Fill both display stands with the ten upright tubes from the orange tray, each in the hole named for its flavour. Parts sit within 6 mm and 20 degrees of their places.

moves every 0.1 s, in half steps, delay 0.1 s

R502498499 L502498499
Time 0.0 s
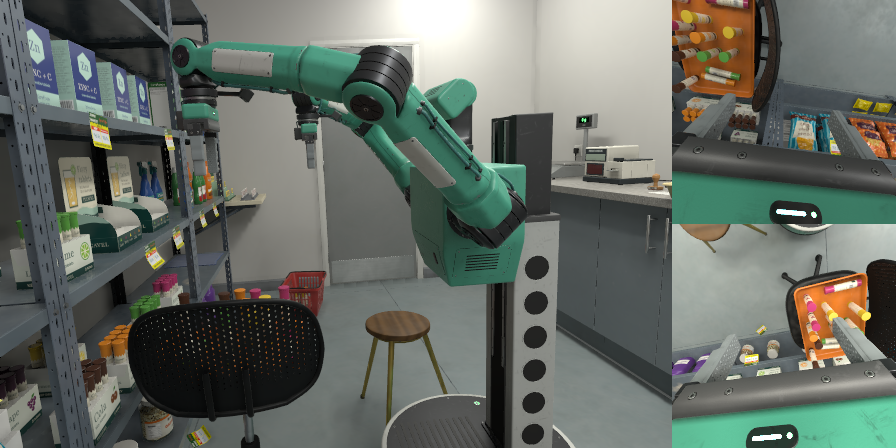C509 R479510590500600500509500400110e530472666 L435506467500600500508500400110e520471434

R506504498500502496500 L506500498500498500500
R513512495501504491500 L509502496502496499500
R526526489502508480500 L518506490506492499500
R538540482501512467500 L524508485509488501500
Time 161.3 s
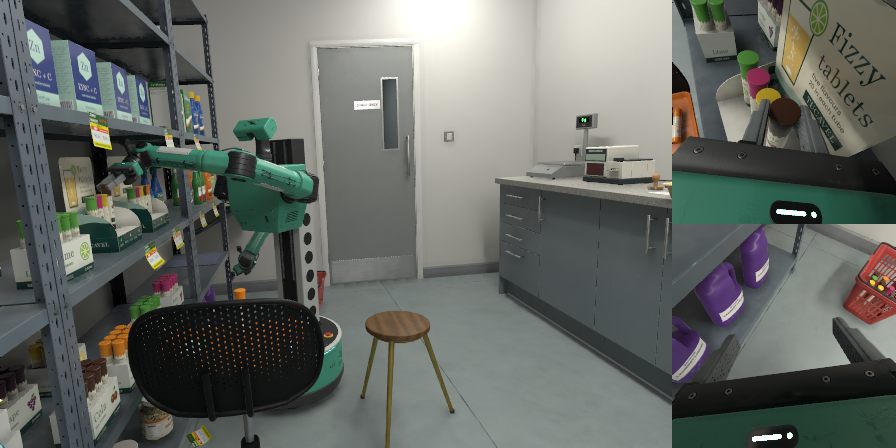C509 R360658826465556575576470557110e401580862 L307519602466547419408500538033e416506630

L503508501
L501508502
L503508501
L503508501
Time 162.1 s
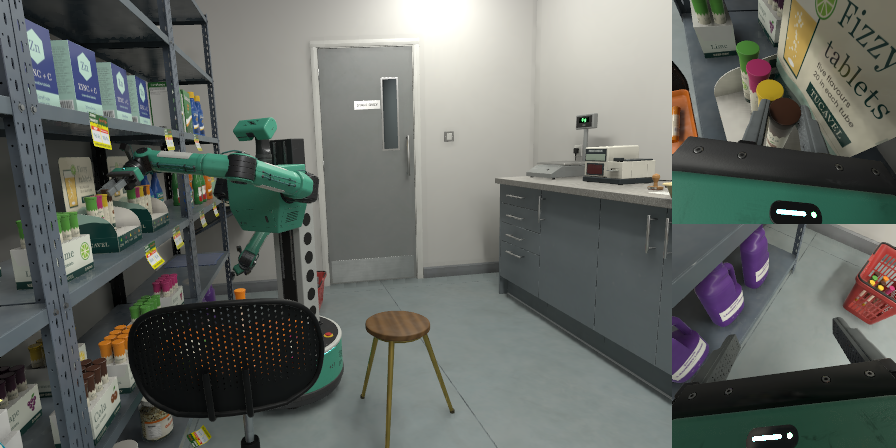C509 R360658826465556575576470557110e401580862 L307523602466547419408500538033e416508630

L503506501
L503508501
L503508501
L503504501
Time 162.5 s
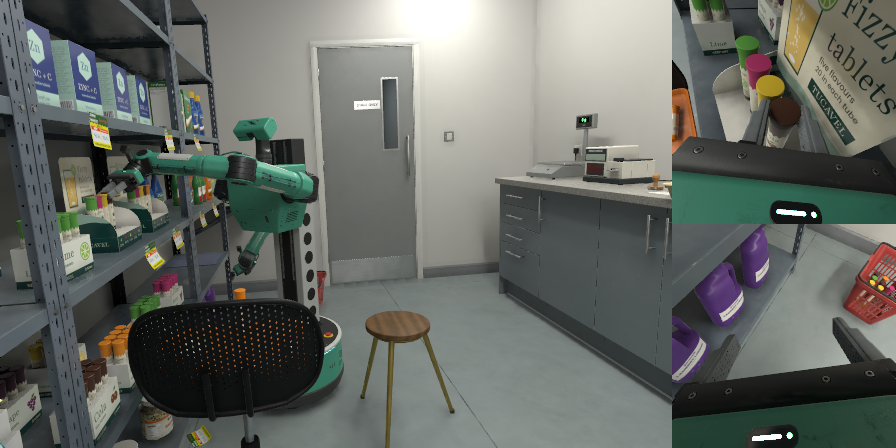C509 R360658826465556575576470557110e401580862 L307525602466547419408500538033e416509629

hold
hold
L501498502500500500513
hold
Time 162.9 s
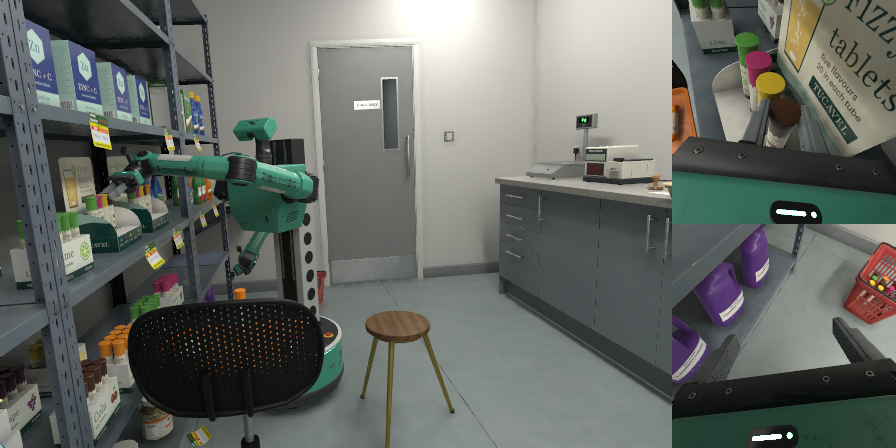C509 R360658826465556575576470557110e401580862 L307526602466547419408500538041e416509629

L503498501
hold
hold
L506494508
L510488519
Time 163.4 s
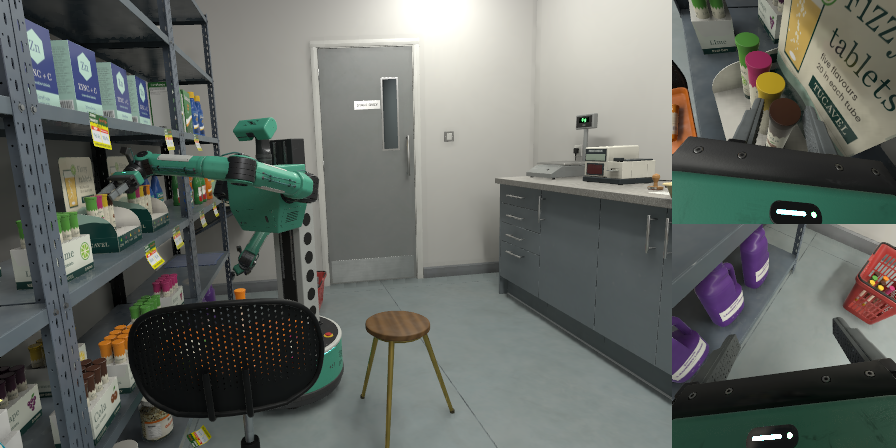C509 R360658826465556575576470557110e401580862 L307526602466547419408500538046e416509629

L521480528496500502500
L532476534493500503500
L550476531485502506500
L568476527481502506500
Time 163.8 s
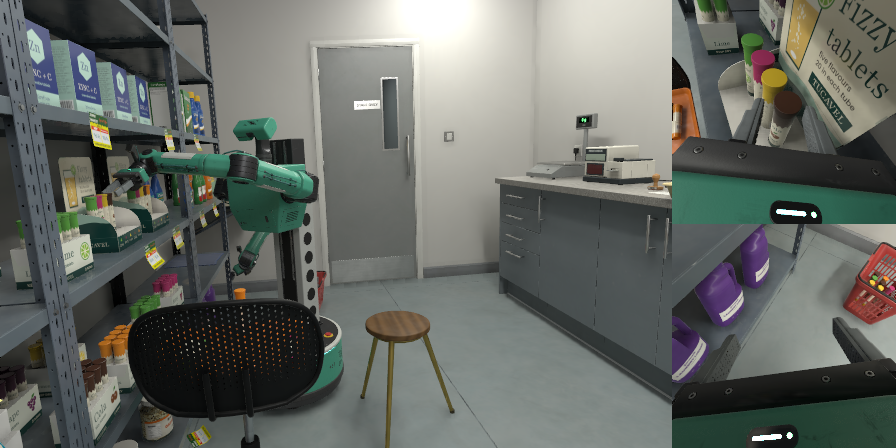C509 R360658826465556575576470557110e401580862 L312522608465544417408500539046e421506627

L585484520484500504500
L594490516491498504500
L592496511e574490475
L585500505
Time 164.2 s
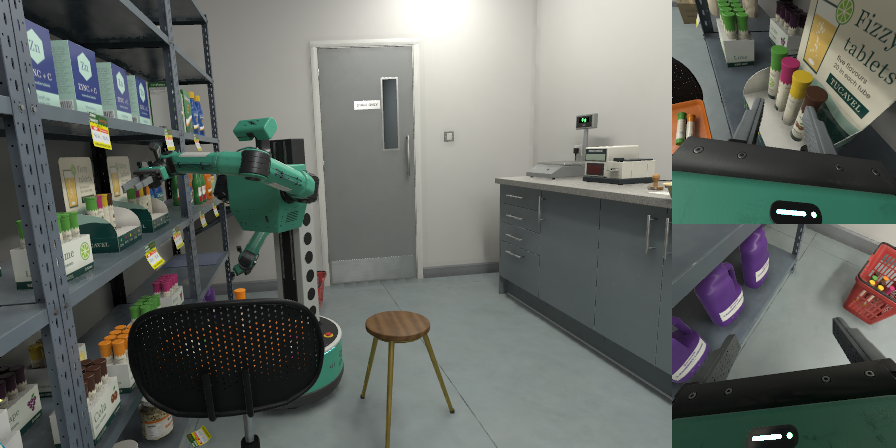C509 R360658826465556575576470557110e401580862 L331520612463534413408500539046e435504622

L582508500500494500500e563492484
L586516494500486500500e558480493
L593524484498480501500e561464500
L601534477497476499500e562464502
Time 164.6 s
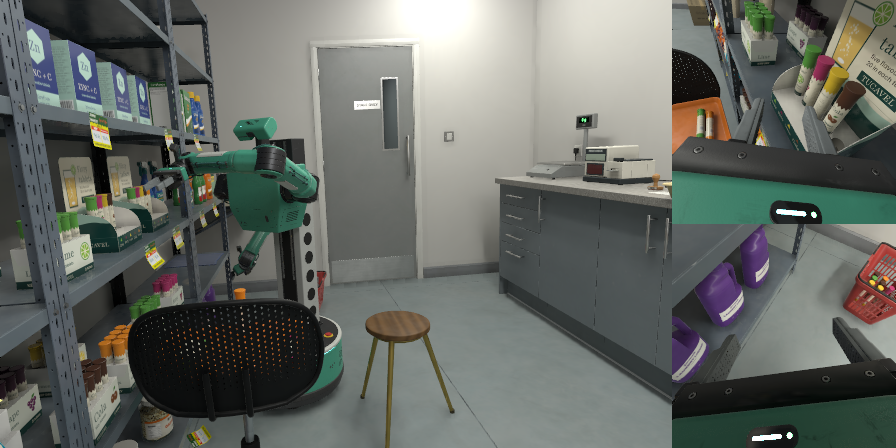C509 R360658826465556575576470557110e401580861 L347522611468533411406500534046e449500620

L603544467497474499500e557464506
L599550462498470501500e547456513
L595556457498468501500e532454519
L590558457498464501500e517466514
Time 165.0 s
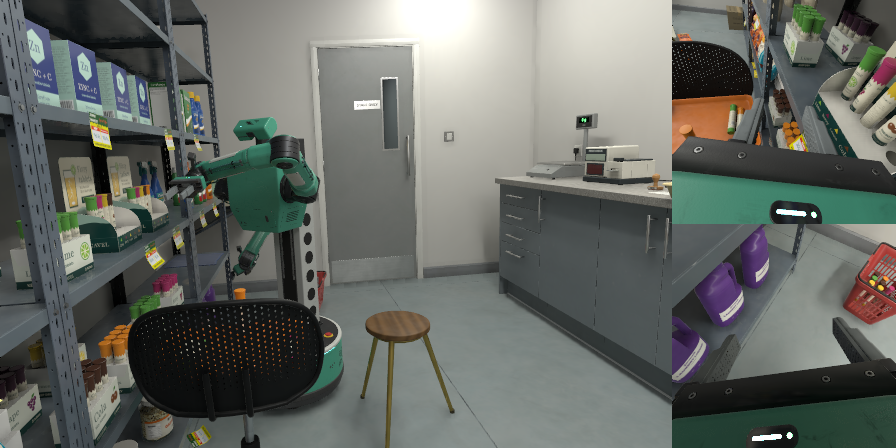C509 R360658826465556575576470557110e401580861 L368532604486532406401500515046e459492622

L587562454497462499500e505486507
L582566452496460500500e499512494
L579570451496460500500e499534483
L575572451497462499500e498548479
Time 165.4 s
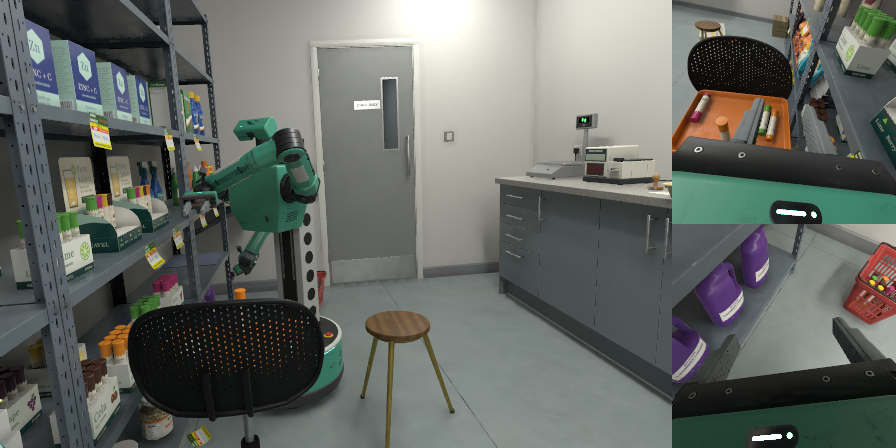C509 R360658826465556575576470557110e401580861 L385546594512529405401500488046e460493621

L572572450497462499500e504548479
L571574452497464499500e502554480
L568576451497468499500e505554481
L567580452497470499500e506556482
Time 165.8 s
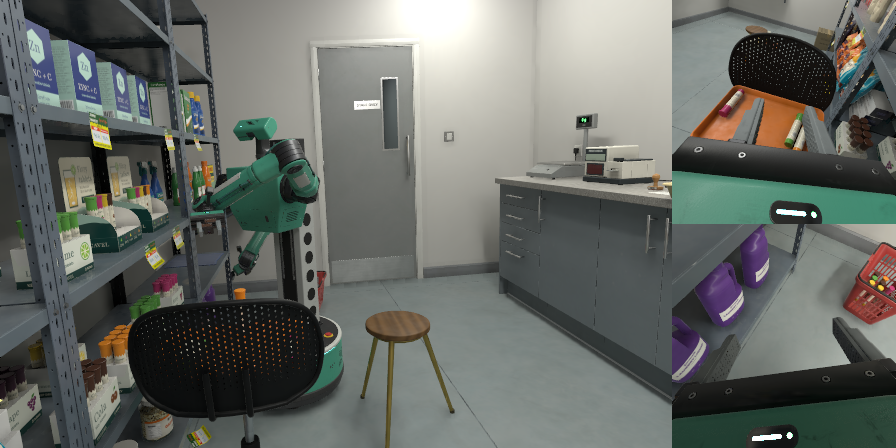C509 R360658826465556575576470557110e401580861 L401562583537527411408501462046e461504617

L564582451497474499500e506558484
L558582453497476499500e507554486
L551574461498482501500
L541564469498486501500
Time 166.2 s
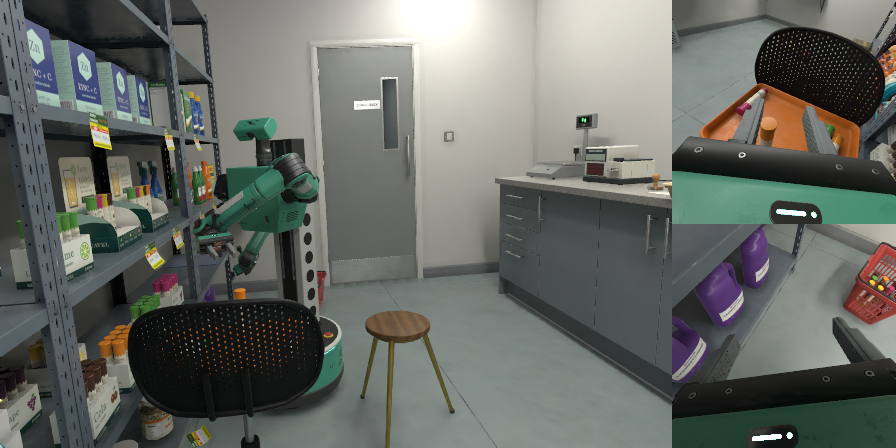C509 R360658826465556575576470557110e401580862 L414579573553526419416501445046e462515614

L530546479500492500500
L519530488
L508514494500500500500
L502502499
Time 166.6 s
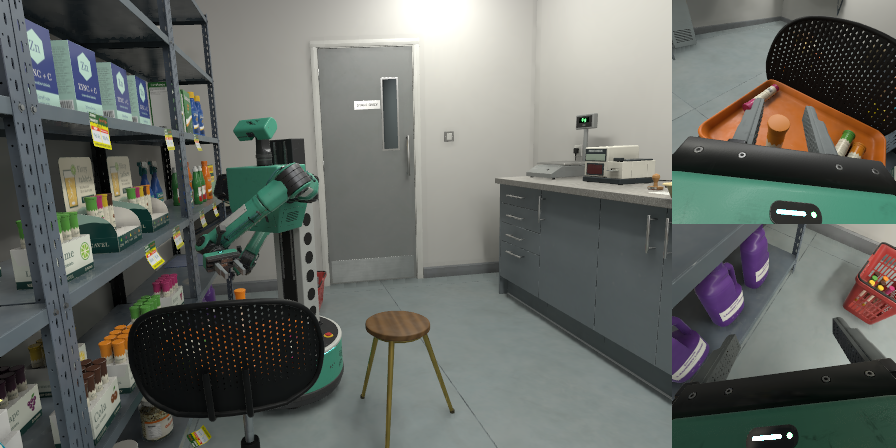C509 R360658826465556575576470557110e401580862 L419589569557526422419501441046e463520613

hold
hold
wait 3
L497498503
hold
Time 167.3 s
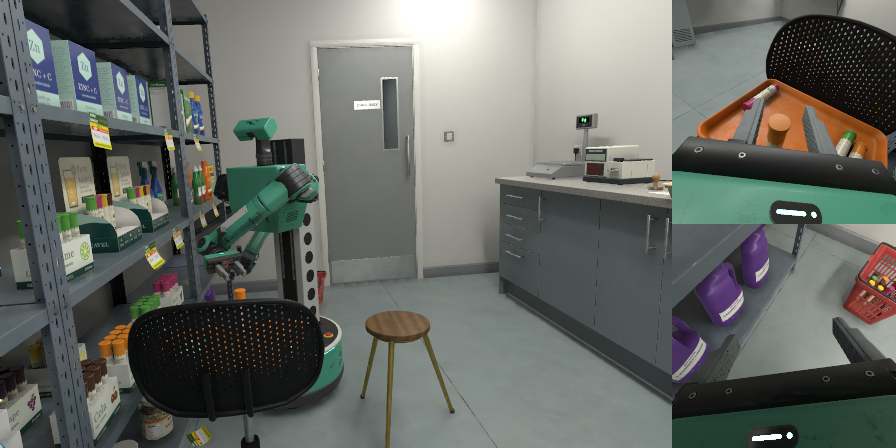C509 R360658826465556575576470557110e401580862 L419589569557526422419500441046e463520613

hold
hold
L504506498
L507518495
L511536489
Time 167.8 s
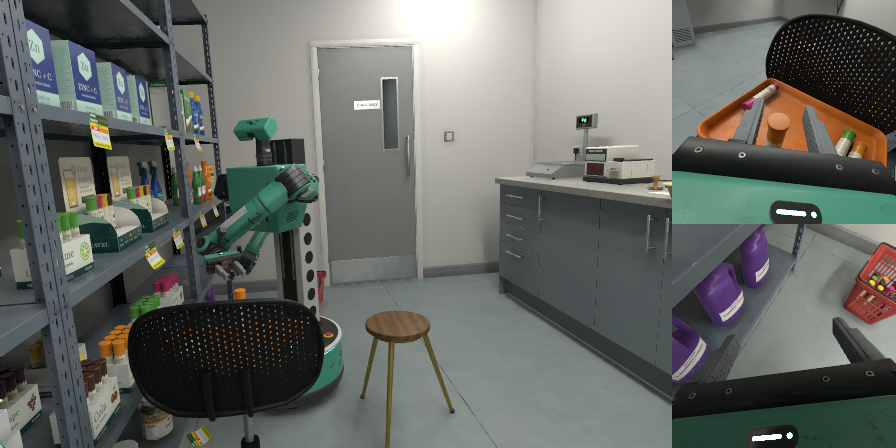C509 R360658826465556575576470557110e401580862 L419590568557525422419500441046e462522613

L515546485
L514542483
L513534484
L509520490
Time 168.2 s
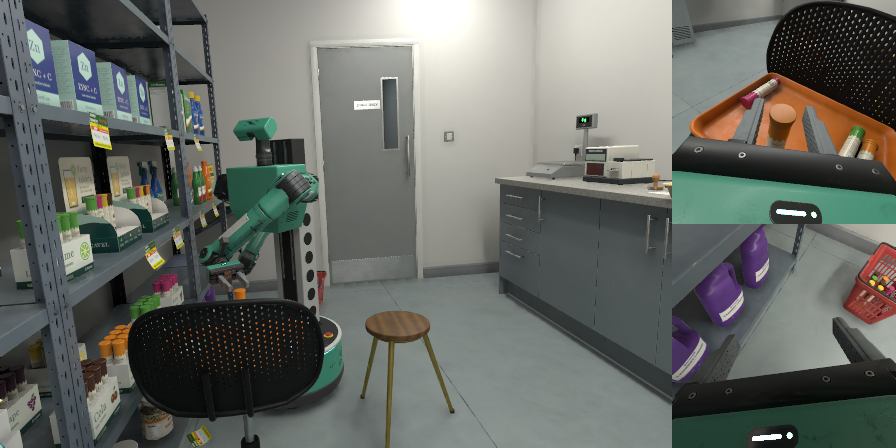C509 R360658826465556575576470557110e401580862 L422599565557525422419500441046e462527613

L507512495
L502504499
hold
hold
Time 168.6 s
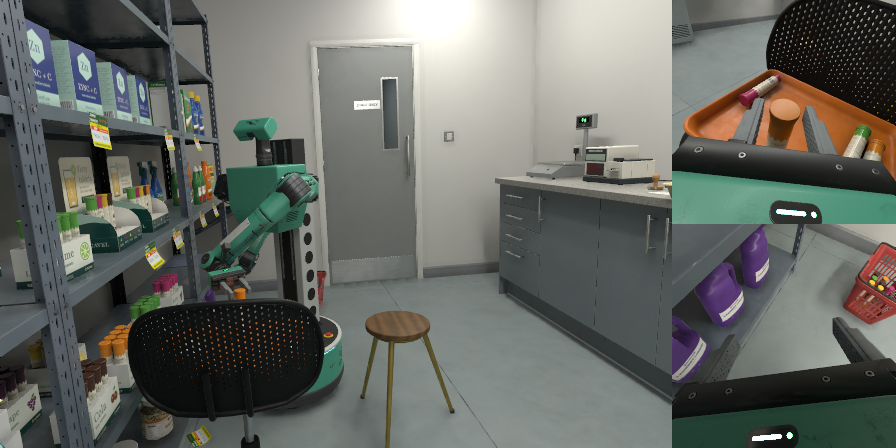C509 R360658826465556575576470557110e401580862 L423602563557526422419500441046e462528613

L501496502500498500482
hold
hold
hold
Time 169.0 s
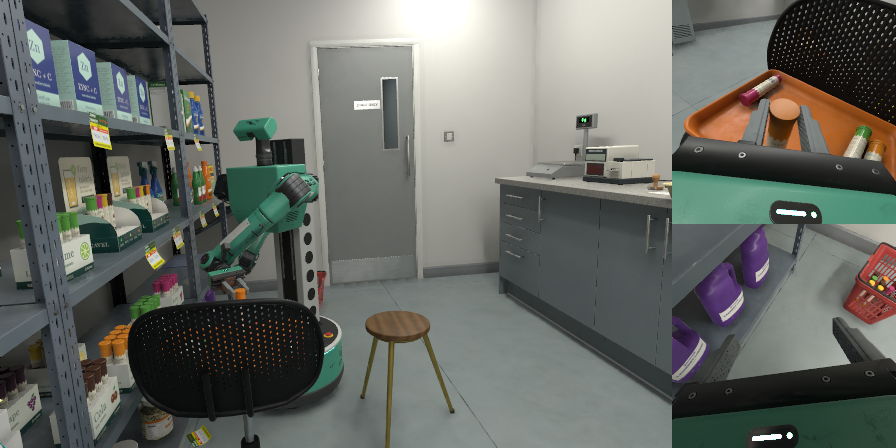C509 R360658826465556575576470557110e401580862 L423602563558526423420500440033e462528613

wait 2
L501488502e498490501
L501474502e503482501
L501454502e510470502
L501438502
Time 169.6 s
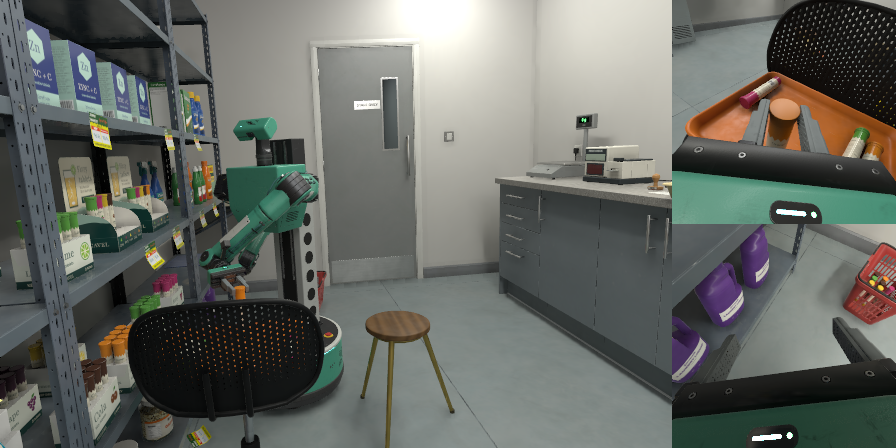C509 R360658826465556575576470557110e401580861 L423597563558526423420501440033e463525613

L499428503498504501500
L498422501498510501500
L501408502500514500500
L501394502500516500500e546432517
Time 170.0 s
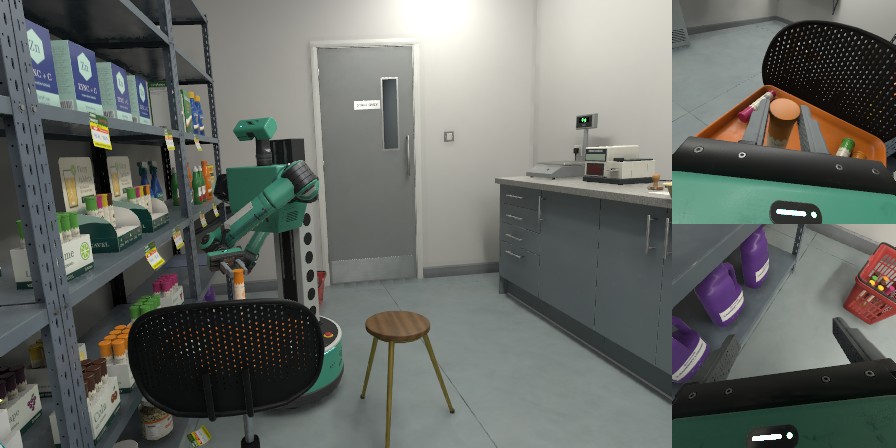C509 R360658826465556575576470557110e401580862 L423581563553526419416500445033e470515614

L497384503500518500500e551428522
L491384508499520498500e550434524
L479388518499522498500e543440525
L467396529498524501500e533446525
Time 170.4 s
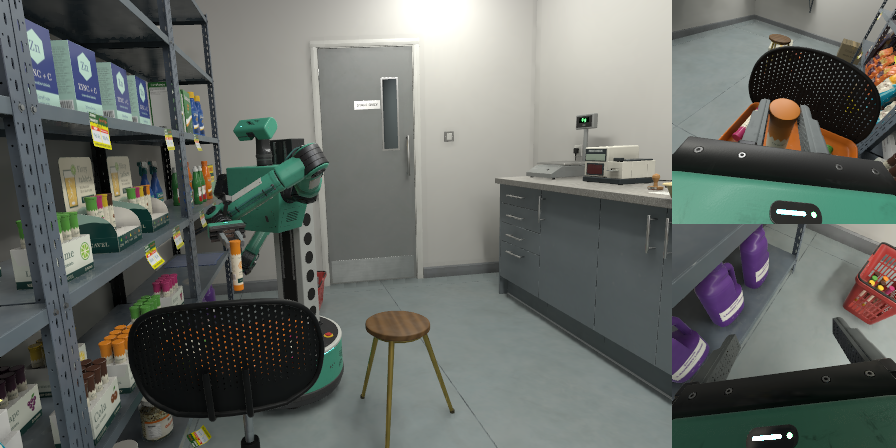C509 R360658826465556575576470557110e401580861 L420555566538526411408500460033e480501619

L451402543498528501500e519448524
L440412552500530500500e509454522
L431422558500530500500e500458520
L428432561500530500500e492462517
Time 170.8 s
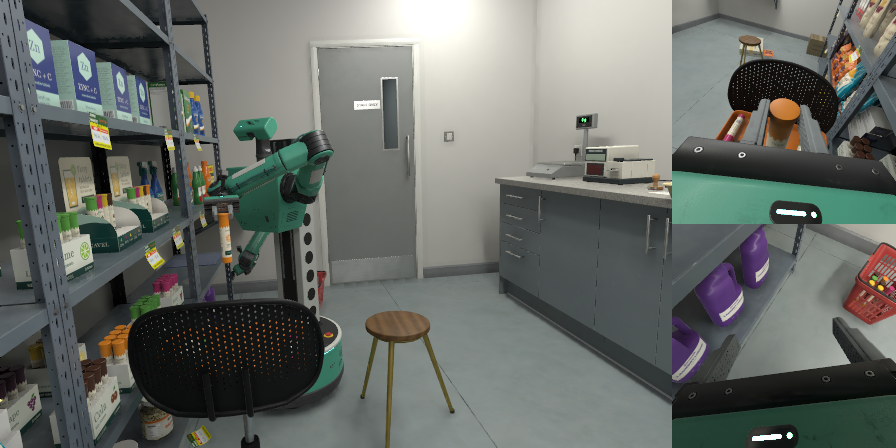C509 R360658826465556575576470557110e401580861 L409540575521526406402500478033e483491624

L423440563499532498500e487464516
L419444565500534500500e483466516
L418450568500532500500e476470515
L416452568500530500500e469468513
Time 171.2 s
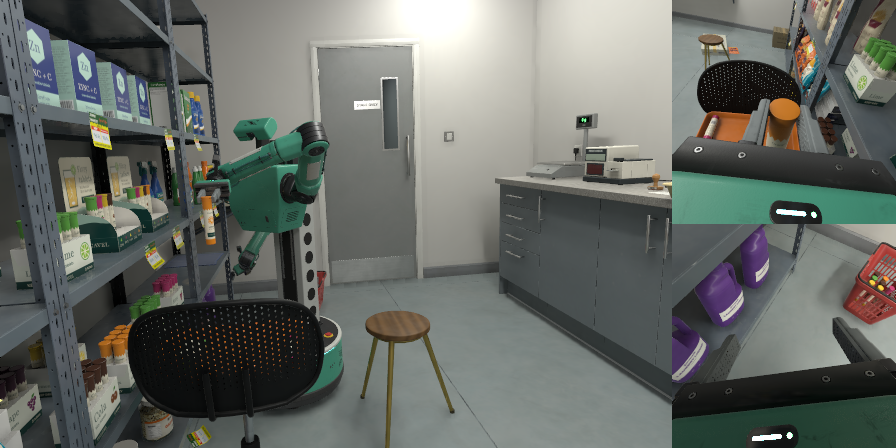C509 R360658826465556575576470557110e401580861 L392528588499526403400500501033e479484627

L414458569498530501500e460472513
L412464570498528501500e455474511
L410468569500526500500e446476512
L407472568500524500500e440478513
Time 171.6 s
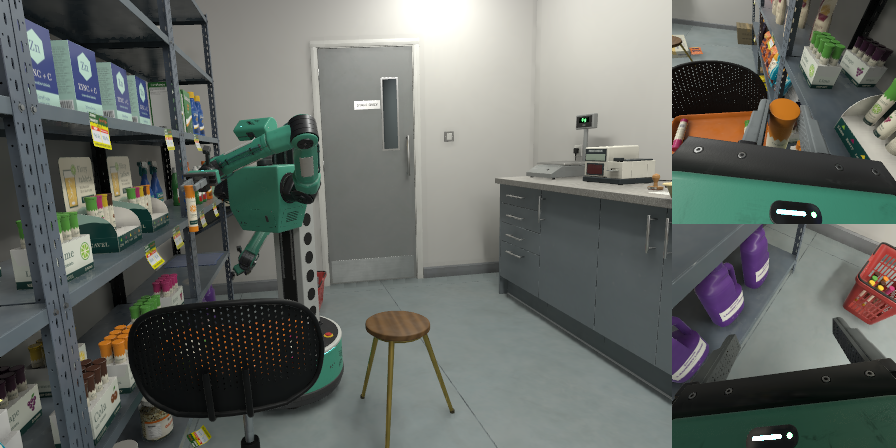C509 R360658826465556575576470557110e401580861 L374521602479526406402500521033e470478630

L407476568500522500500e435480515
L409480563500520500500e433484516
L421486553500516500500e438488513
L434490544500512500500e446492512
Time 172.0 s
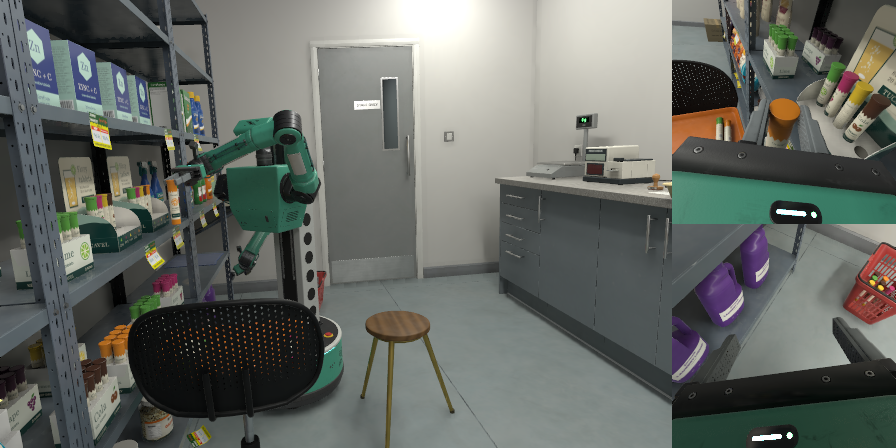C509 R360658826465556575576470557110e401580861 L355517614467526409406500535033e456475633

L454494530498510501500
L471494519
L489496509
L499498503500502500500
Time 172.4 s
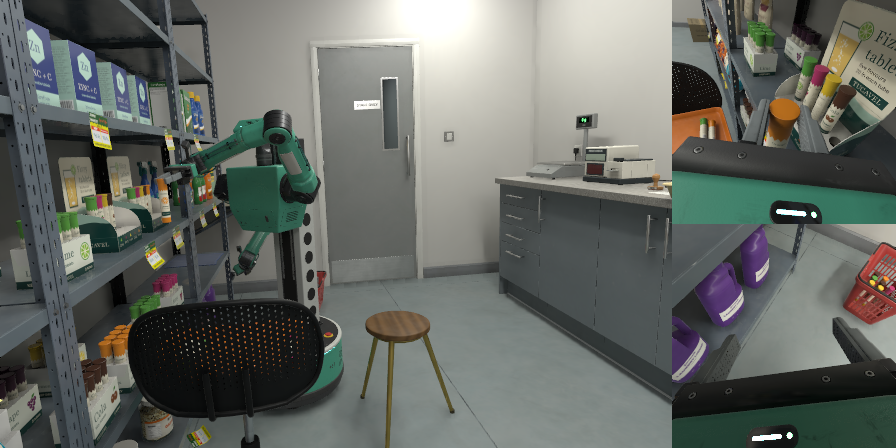C509 R360658826465556575576470557110e401580861 L348516619463525411408500539033e450474634

hold
hold
hold
L501498502
L496498502
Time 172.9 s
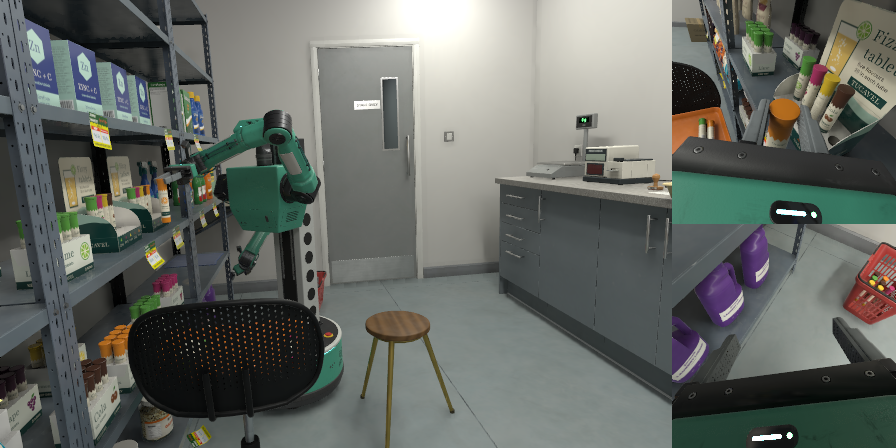C509 R360658826465556575576470557110e401580861 L348516619462526411408500539033e450474634

L489498500
L473498498
L455498495500498500500
L437496494e443504514
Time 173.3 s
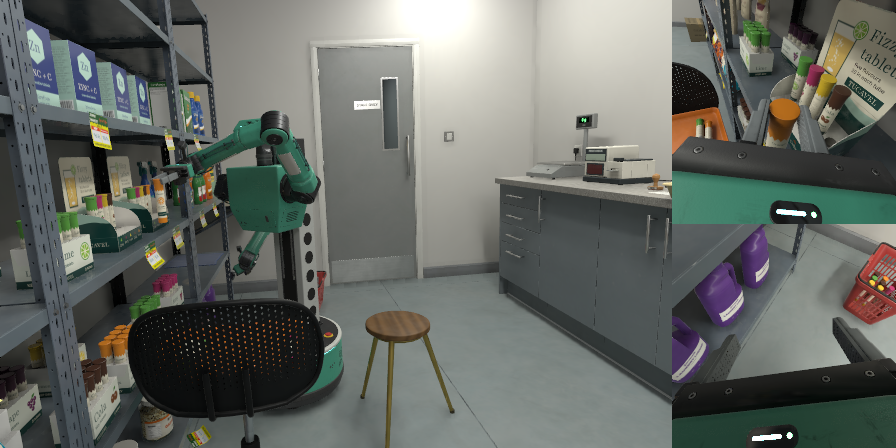C509 R360658826465556575576470557110e401580861 L342516618463526411408500539033e445475635

L423496494e434506518
L417496494e429512517
L414496493e427516518
L418494491
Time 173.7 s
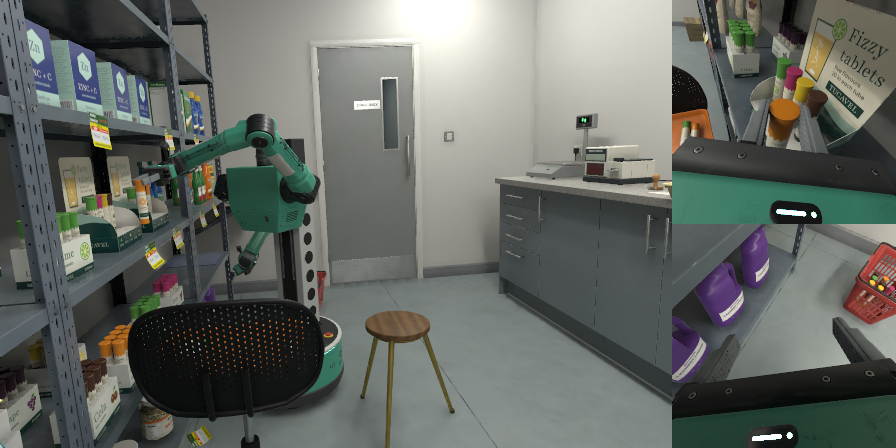C509 R360658826465556575576470557110e401580862 L325516616463526411408500538033e430477638

L425496493
L434496493
L444496496
L457498497
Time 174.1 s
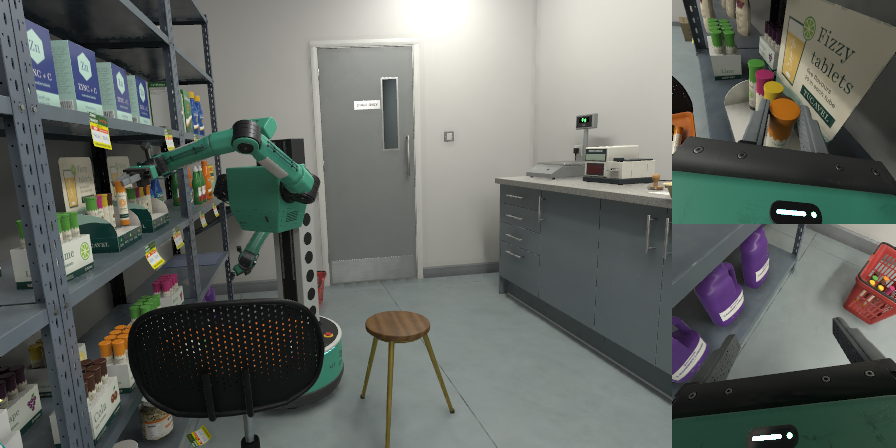C509 R360658826465556575576470557110e401580861 L310516614463526411408500538033e418481642

L473502498
L487502499
L497498499500500500500
hold
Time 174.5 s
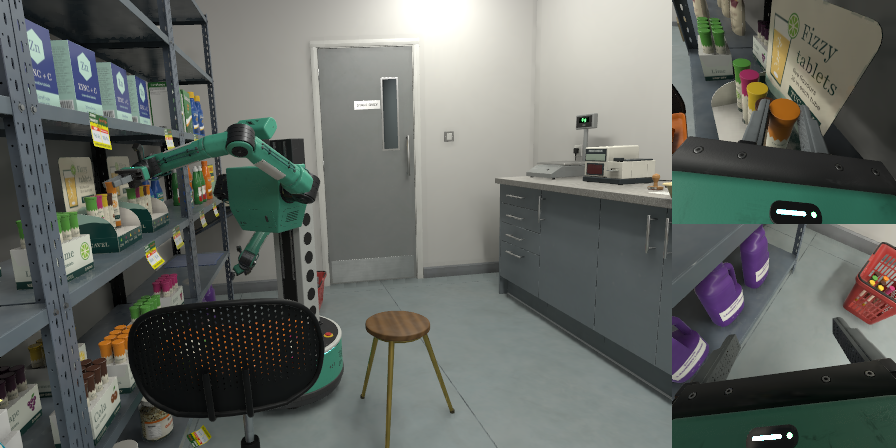C509 R360658826465556575576470557110e401580862 L306517613463526411408500538033e415483643

hold
L503498501
hold
hold
L504498500
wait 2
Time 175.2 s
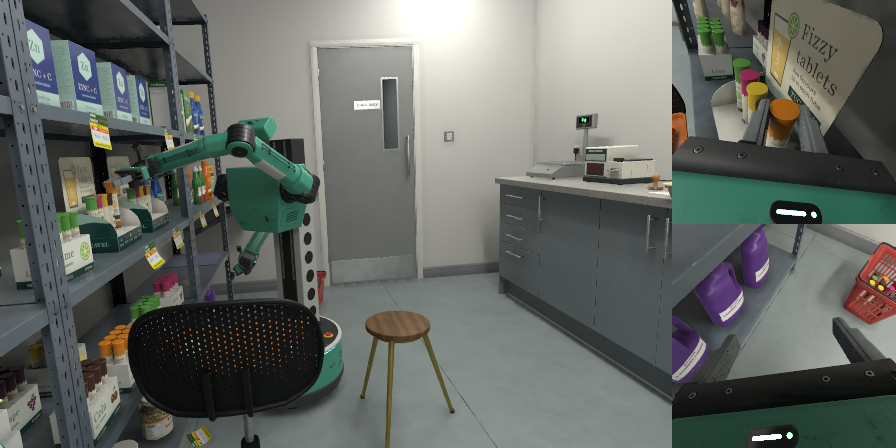C509 R360658826465556575576470557110e401580862 L306517613463526411408500538033e415483643

hold
L503500501
L504502498
L504506498
L502508499
L503508501
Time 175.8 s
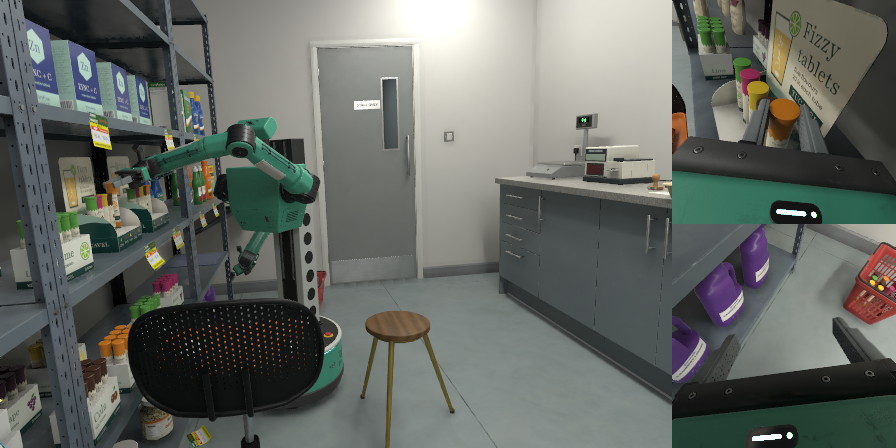C509 R360658826465556575576470557110e401580862 L306518613463526411408500538033e415484642

L503508501
L503508501
L503510501
L503510501
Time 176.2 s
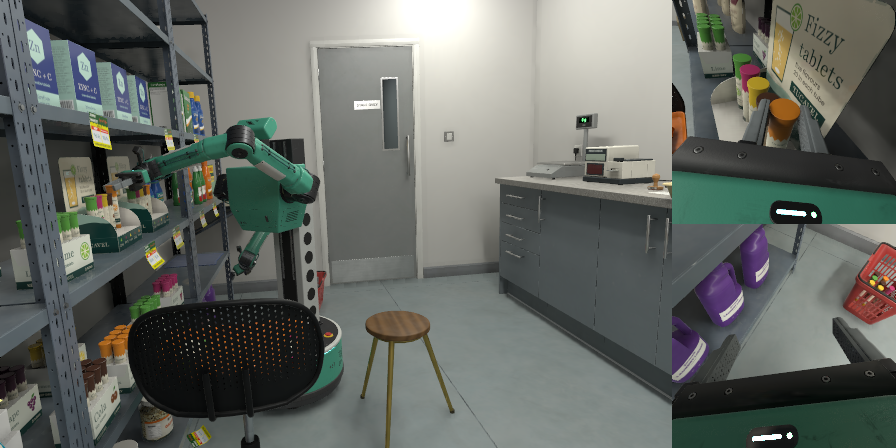C509 R360658826465556575576470557110e401580862 L306520613463526411408500538033e414485642

L503508501
L503508501e497498503
L503508501
L503506503
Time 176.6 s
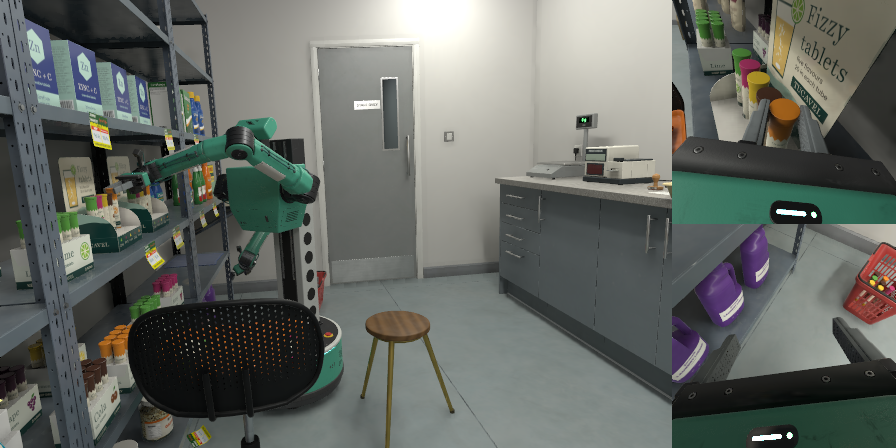C509 R360658826465556575576470557110e401580862 L306523613463526411408500538033e414485642

L503508503
L503508501
L503508501
L503506501
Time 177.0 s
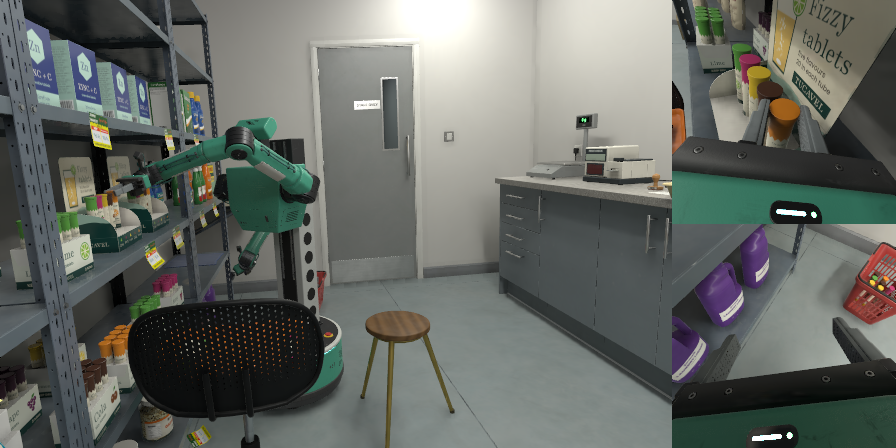C509 R360658826465556575576470557110e401580861 L306525613463526411408500538033e414486642

hold
hold
L502498499500500500513
hold
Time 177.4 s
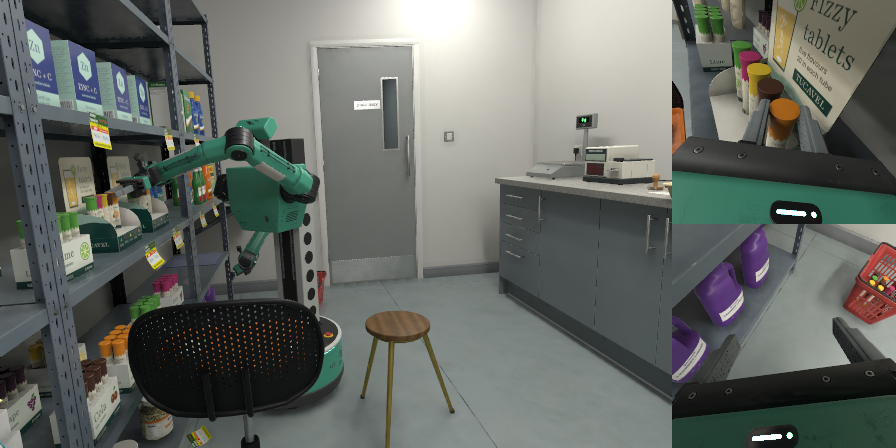C509 R360658826465556575576470557110e401580861 L306525613463526411408500538033e414486642

hold
hold
L503496503
L507492510
L510488519
